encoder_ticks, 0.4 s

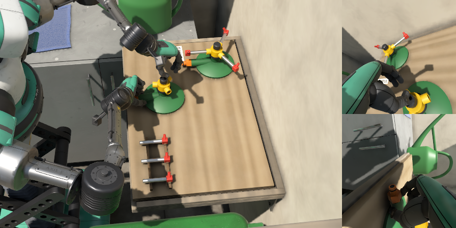R joints 88 23 -105 113 38 -33 -6, 406 143 39, 62 21 -75, -32 95 -1, 9, tips 20 33 123, 17 69 125, 6 45 62, -10 43 56, -22 42 51. L joints 81 50 -74 120 46 -102 94, 491 176 130, 2 -2 -100, -84 -54 0, 21, tips 25 -36 120, 23 -72 125, 6 -72 125, -10 -40 66, -21 -39 60. Torso joints 264. Base. Camera 436 -788 1191, 4 60 -80, 100 -6 1
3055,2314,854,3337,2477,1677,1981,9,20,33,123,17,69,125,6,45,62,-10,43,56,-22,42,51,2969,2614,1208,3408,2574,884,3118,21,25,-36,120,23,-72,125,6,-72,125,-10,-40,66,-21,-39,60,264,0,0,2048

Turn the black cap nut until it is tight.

3057,2308,853,3319,2483,1689,1974,0,18,50,118,18,51,120,6,45,63,-11,43,56,-22,42,51,2949,2601,1191,3446,2568,858,3154,25,15,-27,124,23,-65,125,6,-63,125,-10,-40,66,-21,-39,60,263,0,0,2048
